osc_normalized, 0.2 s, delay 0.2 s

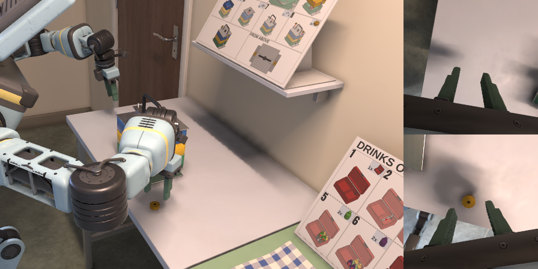R 461 -339 62, 0 1 -100, 50 -86 0, 50. L 553 203 107, 20 1 -98, 3 -100 0, 36. Base. Camera 46 -1097 711, 51 72 -48, 84 -54 9

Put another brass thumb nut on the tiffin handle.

[-0.008, 0.011, -0.094, 0.000, 0.000, 0.000, 0.10, 0.000, 0.000, 0.000, 0.000, 0.000, 0.000, 0.34, 0.000, 0.000, 0.000]
